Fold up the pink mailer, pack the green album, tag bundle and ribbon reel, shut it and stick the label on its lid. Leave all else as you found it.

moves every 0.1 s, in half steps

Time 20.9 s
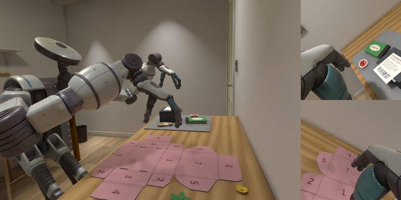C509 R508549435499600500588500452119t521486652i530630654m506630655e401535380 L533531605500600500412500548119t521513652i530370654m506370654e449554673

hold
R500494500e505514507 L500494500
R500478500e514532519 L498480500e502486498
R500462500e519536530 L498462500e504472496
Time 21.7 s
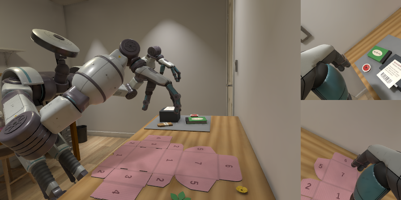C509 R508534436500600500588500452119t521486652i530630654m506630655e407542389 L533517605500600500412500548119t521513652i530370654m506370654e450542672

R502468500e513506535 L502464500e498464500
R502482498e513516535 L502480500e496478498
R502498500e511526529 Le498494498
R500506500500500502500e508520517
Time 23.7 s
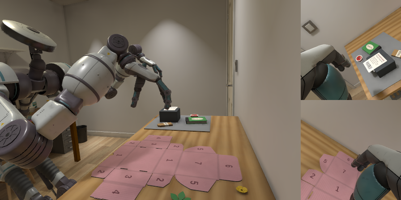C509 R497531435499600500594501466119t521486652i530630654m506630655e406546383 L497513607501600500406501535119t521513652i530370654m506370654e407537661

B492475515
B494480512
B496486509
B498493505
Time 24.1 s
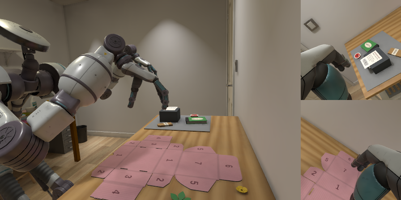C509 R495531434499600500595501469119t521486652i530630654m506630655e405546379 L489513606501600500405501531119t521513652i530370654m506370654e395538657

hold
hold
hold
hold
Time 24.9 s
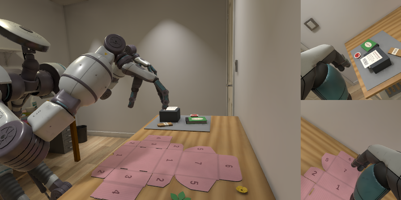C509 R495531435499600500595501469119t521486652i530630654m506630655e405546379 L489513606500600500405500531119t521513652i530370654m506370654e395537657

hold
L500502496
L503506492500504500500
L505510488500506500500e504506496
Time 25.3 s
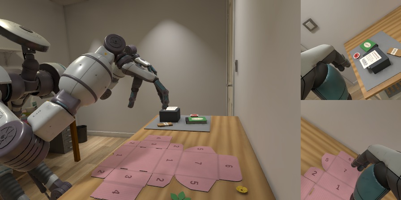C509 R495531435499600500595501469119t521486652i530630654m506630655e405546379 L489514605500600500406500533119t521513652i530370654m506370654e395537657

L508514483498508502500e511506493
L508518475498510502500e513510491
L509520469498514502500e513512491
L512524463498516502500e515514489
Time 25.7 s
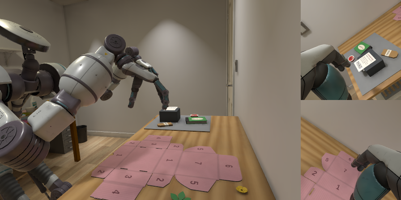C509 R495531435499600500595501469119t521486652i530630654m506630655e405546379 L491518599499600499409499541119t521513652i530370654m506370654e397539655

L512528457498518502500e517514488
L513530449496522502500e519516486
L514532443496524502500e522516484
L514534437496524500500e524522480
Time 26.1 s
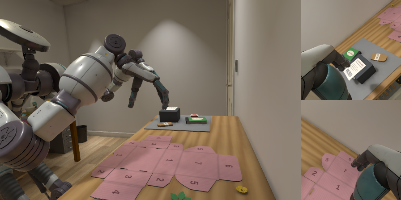C509 R495531435499600499595501469119t521486652i530630654m506630655e405546379 L494525588497600497417499555119t521513652i530370654m506370654e402542653

L513534431494526499500e528522477
L511534425494528501500e533518475
L510534419494530499500
L509534412494532499500
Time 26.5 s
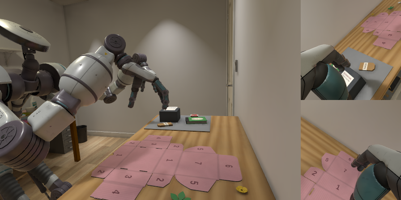C509 R495531435499600499595501469119t521486652i530630654m506630655e405546379 L497532571496600495431501572119t521513652i530370654m506370654e408545648

L507532408494532499500e539512470
L503530404494532499500e539510470
L500528401492534497500e539506470
L498526399492534497500e541502468
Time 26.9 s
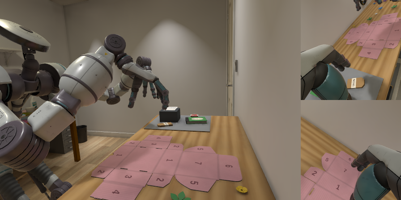C509 R495531435499600499595501469119t521486652i530630654m506630655e405546379 L497539550495600492451504587119t521513652i530370654m506370654e417547641

L494524399492534497500e541500466
L490524399494534497500e541498466
L486522400494532497500e541494466
L483520402494532497500e541492466
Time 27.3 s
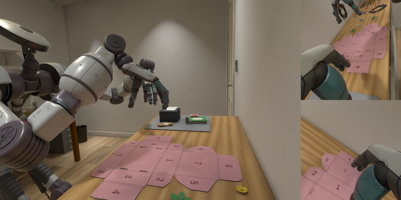C509 R495531435499600499595501469119t521486652i530630654m506630655e405546379 L495543529495599491474508596119t521513652i530370654m506370654e427546633

L481518406494532495500e539488468
L481518410494530495500e537486467
L478516413494530497500e537482467
L476518421496528498500e535480469
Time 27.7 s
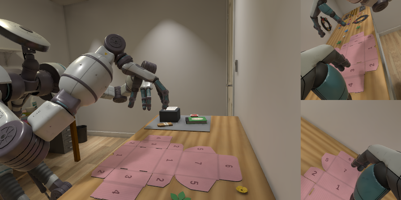C509 R495531435499600499595501469119t521486652i530630654m506630655e405546379 L490547509495599489497511599119t521513652i530370654m506370654e436543625

L475516427496526496500e533480469
L476516433496524496500e531478471
L478514440498522498500e529476475
L477514446498520498500e527476474
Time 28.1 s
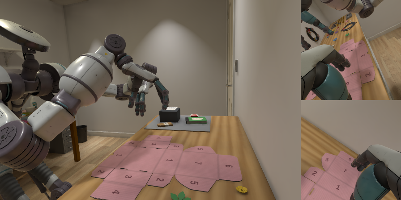C509 R495531435499600500595501469119t521486652i530630654m506630655e405546379 L485551495496599489515511598119t521513652i530370654m506370654e443538619

L479514452498518498500e522476478
L480514460500516498500e520478482
L483512466500514498500e518480482
L485510470500512498500e516482483
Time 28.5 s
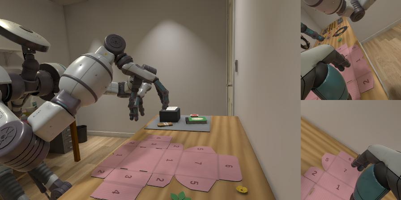C509 R495531435499600500595501469119t521486652i530630654m506630655e405546379 L481554487496599490526511596119t521513652i530370654m506370654e448533614

L488508475498510498500e511484489
L490508481500508498500e509486491
L491506485500506500500e507488495
L493504489500504500500e507490493
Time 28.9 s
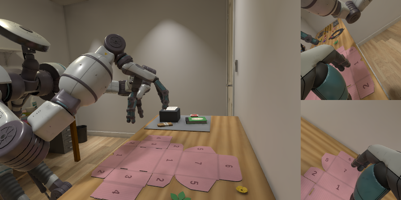C509 R495531435499600500595501469119t521486652i530630654m506630655e405546379 L479555483496599490532510594119t521513652i530370654m506370654e450530612

L497504494e505494494
L498502498500502500500
hold
hold
hold
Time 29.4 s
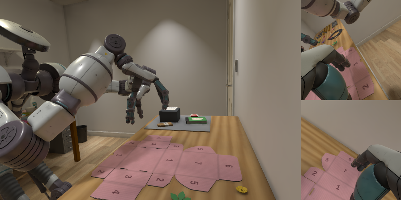C509 R495531435499600500595501469119t521486652i530630654m506630655e405546379 L479556482496599490533510594119t521514652i530370654m506370654e451529611

hold
R496504496498496502500
R493510493495488506500
R489518489495482508500e484494476
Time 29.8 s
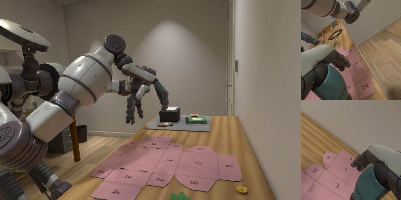C509 R494532434497600497597502474119t521486652i530630654m506630655e405546378 L479556482496599490533510594119t521514652i530370654m506370654e451529611

R486522483495474510500e477490468
R480528476493468511500e470488461
R475532471493462513500e464486456
R467536469492458515500e458486452 L500500500
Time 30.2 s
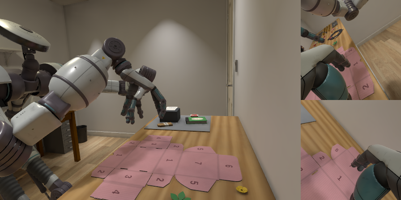C509 R489539428489599490599511499119t521486652i530630654m506630655e398543370 L479556482496599490533510594119t521514652i530370654m506370654e451529611

R461538464494454518500e453484449
R458538462496450518500e447480445
R452538457500446516500e439478442
R448538455503446514500e433478441
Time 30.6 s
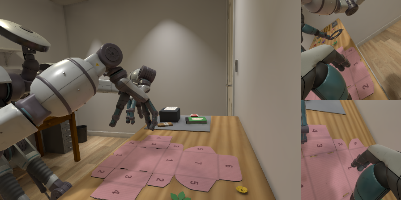C509 R479547420483597481591523536119t521486652i530630654m506630655e387539358 L479556482496599490533510594119t521514652i530370654m506370654e451529611

R444534452507446513500e429474443
R442532454511448511500e427474447
R442528454513450507500e423474448
R442524456516454504500e420472452
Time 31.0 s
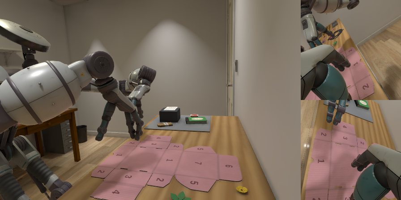C509 R467554410485597481569524568119t521486652i530630654m506630655e372534346 L479556482496599490533510594119t521514652i530370654m506370654e451529611

R444518458520458500500e420472456
R448512461520462498500e421472460
R451508463521466494500e425476467
R457504468521472492500e426476471
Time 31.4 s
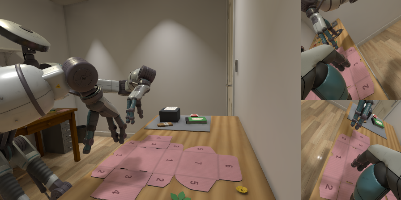C509 R458556403491599490550513586119t521486652i530630654m506630655e355528338 L479556482496599490533510594119t521514652i530370654m506370654e451529611

R461502470521476492500e432478475
R466498473519482490500e443482482
R474496475517486490500e447484485
R478496480513490491500e455484488
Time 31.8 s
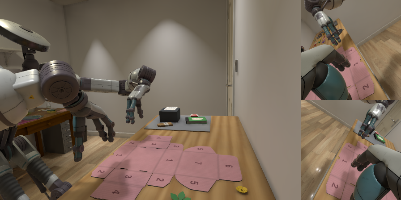C509 R450556397500600505536496593119t521486652i530630654m506630655e342524334 L479556482496599490533510594119t521514652i530370654m506370654e451529611

R483498484511492493500e469492493
R489496489509494495500e478494496
R495498493504498496500e486494497
hold
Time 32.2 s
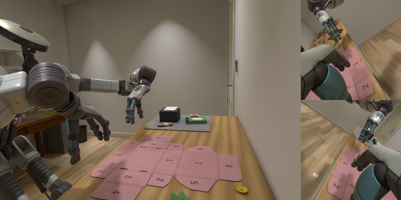C509 R448555396504599510532490594119t521486652i530630654m506630655e336522332 L479556482496599490533510594119t521514652i530370654m506370654e451529611

R500500500500500500500
hold
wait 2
Li498500500m500515500
Li495500500m500548488
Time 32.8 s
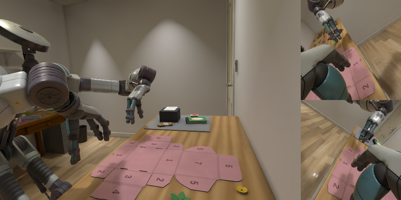C509 R448555396503599510532490594119t521486652i530630654m506630655e336522332 L479556482496599490533510594119t521514652i529370654m506373655e451529611

Li493500499m502569459
Li494500499m503555442
Lm503526454
hold
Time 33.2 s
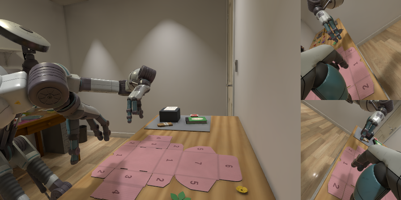C509 R448555396503599510532490594119t521486652i530630654m506630655e336522332 L479556482496599490533510594086t521514652i522371653m508443605e451529611

Lm500501494
Lm500500498
hold
Ri499500500m500492500
Ri496500500m500468494
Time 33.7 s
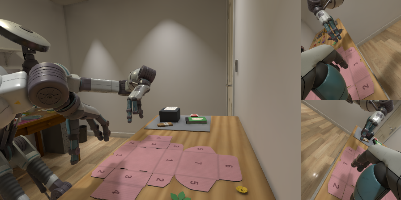C509 R448555396503599510532490594119t521486652i529630654m506625654e336522332 L479556482496599490533510594085t521514652i522371653m509446593e451529611

Ri493500499m501438471
Ri493500499m502437446
Rm502462452
Rm501487473
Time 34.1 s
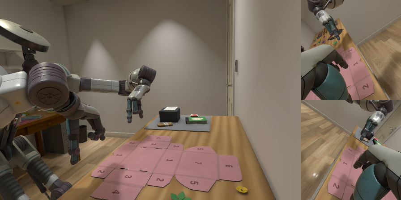C509 R448555396503599510532490594086t521486652i522629653m508556601e336522332 L479556482496599490533510594085t521514652i522371653m509446593e451529611

Rm501497491
Rm501499493
hold
Rm500500497
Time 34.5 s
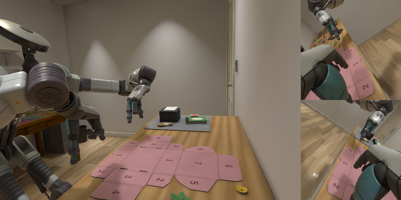C509 R448555396503599510532490594086t521486652i522629653m508555593e336522332 L479556482496599490533510594085t521514652i522371653m509446593e451529611

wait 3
R500510502t500502501i500491502 L500508498t500498500i500509502
R502518504t500505501i500488502 L498516496t500495501i500512502
R502522504t500508501i500487501 L496520496t500492501i500514501
R502520504t500510501i500489500 L498520496t500491501i500511500
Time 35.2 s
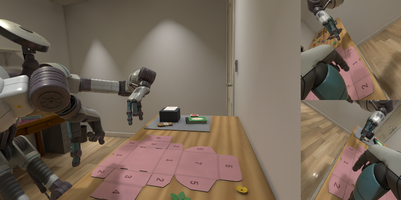C509 R448558396503599510532490594076t522490653i522617655m508555593e336523332 L479558482496599490533510594074t522509653i522383655m509446593e451531611

R501520506t500511501i500490500 L498520496t500490500i500510500
R501520506i500490499 L498518496t500490500i500510498
R501520506t500504499i500489493 L496518498500498500500t500489500i500511493
R501520506t499502498i501489487 L496520498t500489500i501511487
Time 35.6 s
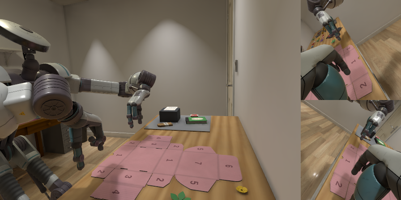C509 R449563397503599510532490594057t522502654i522603652m508555593e337525333 L478562481496599490532510594054t522496653i522398652m509446593e450532611

R501522506500498500500t500506499i503490484 L498520496t500490497i502509484
R502522504t500509500i503492488 L498520496t501490490i503509488
R504520504t500509498i501497493 L498520496t502489483i501503494
R504520504t500510492i500497498 L496520496t502491483i501503498
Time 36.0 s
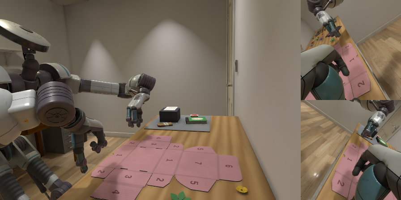C509 R449567399503599510532490594042t521510653i525591635m508555593e337526333 L478567480496599490532510594033t523481644i525409635m509446593e450535610

R502520504t502511484i500496500 L496520498t501491490i500503500
R502520504t502511482e500500500 L498520498t500496496e498502502
R501520506t501510488 L498518496i500502500
R502520504t500500501i501497499 L498518496t500499500
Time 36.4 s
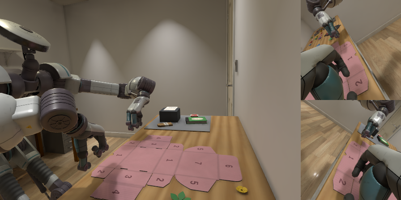C509 R450571400503599510532490594026t523525635i525587635m508555593e338527333 L477571479496599490532510594024t524474634i525412635m509446593e450535610

R500522504t500505502i501492497m500500497 L498520496t500498500
R502518504t501499498i500501500m500499500 L498518496i500501500
R502512504t501502496m500500501 L498510498t501496499i501504499m500500498
Lt500499500i500501500m500500499
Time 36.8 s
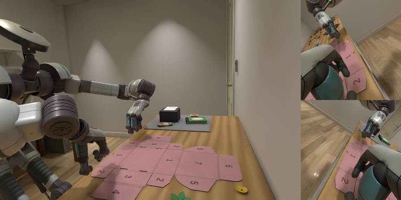C509 R450575401503599510532490594023t524526634i525586635m508554592e338529334 L477574479496599490532510594021t524471633i525414635m509445593e449537610

Rt500503499 Li500499500
Rt500505498i501495498m500500498 Lm500500501
R500502500t500502500i500499500m500500499 L500504500
R502520504i500501500m500500501 L498522496
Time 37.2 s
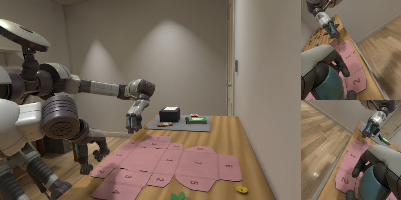C509 R450575401503599510532490594019t524530633i526584634m508554592e338529334 L477575479497599490532510594021t524471634i525413635m509446593e449537610

R503538510m500500501 L497540490
R503544510 L497544490
R503534506 L499536494
R502526504 L496528498e496508504
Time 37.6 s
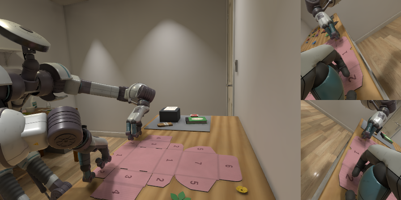C509 R451583403503599510532490594021t524529634i525587635m508554593e339532334 L476583477496599490532510594022t524471634i525413635m509445593e449541609

R500522502 L498522498e498502504
R498512500
L500504500
Rt500499500
